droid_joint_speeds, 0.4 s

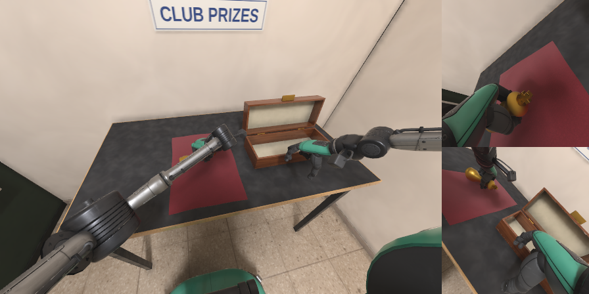R joints 12 118 -35 126 92 -14 9, 403 -365 105, 0 0 -100, 94 34 0, 78, tips 15 0 124, 24 93 126, 6 93 125, -10 40 66, -22 39 59. L joints 58 -4 -63 69 3 -99 74, 554 -41 38, -4 15 -99, -92 -40 -2, 0, tips 16 -40 122, 23 -57 123, 6 -52 124, -10 -43 56, -22 -41 51. Torso joints 243. Base. Camera 140 -18 518, 69 -15 -70, -19 -98 2

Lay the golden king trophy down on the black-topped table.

[0.00, -0.01, 0.00, -0.01, 0.00, -0.01, -0.01, 0.18, 0.000, 0.000, 0.000, 0.000, 0.000, 0.000, 0.000, 0.000, 0.000, 0.000, 0.000, 0.000, 0.000, 0.000, 0.000, 0.07, 0.01, -0.13, -0.08, 0.13, 0.05, 0.09, 1.00, 0.000, 0.000, 0.000, 0.000, 0.000, 0.000, 0.000, 0.000, 0.000, 0.000, 0.000, 0.000, 0.000, 0.000, 0.000, 0.000, 0.000, 0.000, 0.000]
